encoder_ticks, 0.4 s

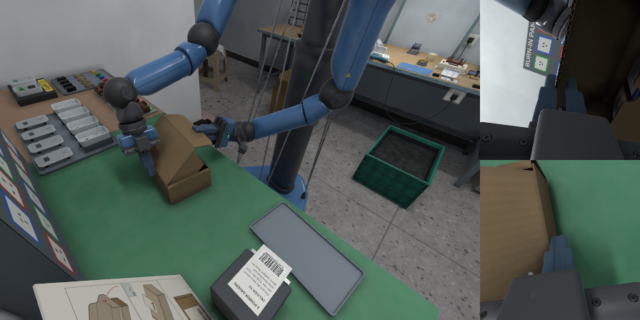R joints -17 35 50 19 -79 -75, 606 24 70, 0 34 -94, 100 -1 0, 0. L joints -49 -8 69 -131 -68 45, 448 29 145, 94 -1 35, 35 0 -94, 13. Torso joints 718. Base. Camera 708 524 542, -49 -55 -67, -78 62 6
1851,2443,2619,2269,1148,1194,0,1489,1955,2829,558,1272,2565,13,718,0,0,2048

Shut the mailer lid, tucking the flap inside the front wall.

1852,2440,2624,2269,1144,1196,0,1483,1935,2880,626,1329,2513,26,718,0,0,2048
